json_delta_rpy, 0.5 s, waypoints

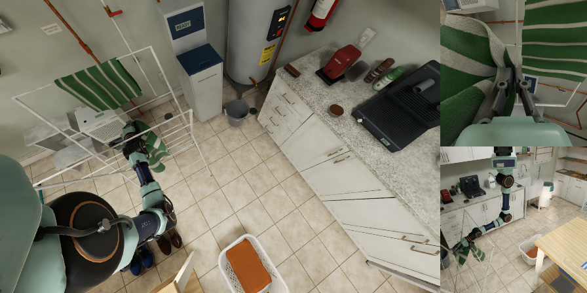R -275 456 215, -47 79 -39, -21 33 92, 5. Base. Camera 200 56 925, 0 36 -93, 100 0 0

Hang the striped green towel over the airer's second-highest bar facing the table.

{"arm": {"position": {"x": -4.2, "y": 7.0, "z": -78.4}, "rotation": {"roll": -22.7, "pitch": -13.3, "yaw": 2.6}, "grip": 0.00}, "base": {"forward": 0.0, "left": -0.3, "turn_left": 0.0}}
